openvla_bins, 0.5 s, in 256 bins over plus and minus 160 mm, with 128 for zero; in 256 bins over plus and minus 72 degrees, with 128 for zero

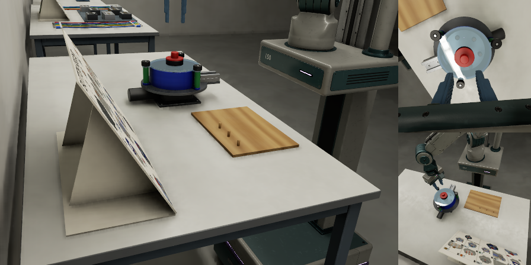R -73 -346 1146, -5 90 43, -100 -1 -8, 36. Base. Camera 431, 4 -91 -42

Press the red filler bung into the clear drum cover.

128 127 127 128 128 128 84 128 128 128
